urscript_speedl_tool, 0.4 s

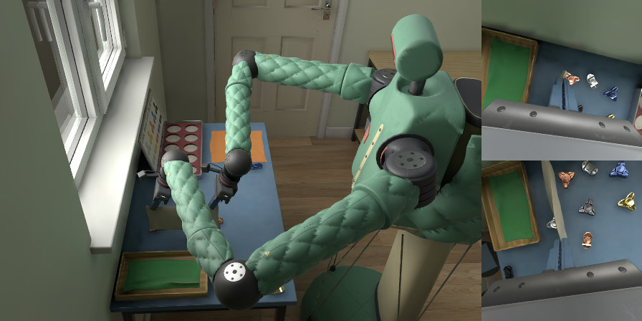R -75 1055 1067, -42 91 -2, -5 0 100, 2. L -274 1054 1057, -42 91 -2, -5 0 100, 2. Base. Camera 1217, 1 63 78, 100 -2 0

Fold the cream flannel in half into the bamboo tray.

speedl(in_tool([0.069, -0.100, 0.035, 0.00, 0.00, 0.00]), a=5) # right
rq_move(255) # right
speedl(in_tool([0.070, -0.102, 0.036, -0.01, 0.01, 0.00]), a=5) # left
rq_move(255) # left
set_base([0.000, 0.000, 0.000])
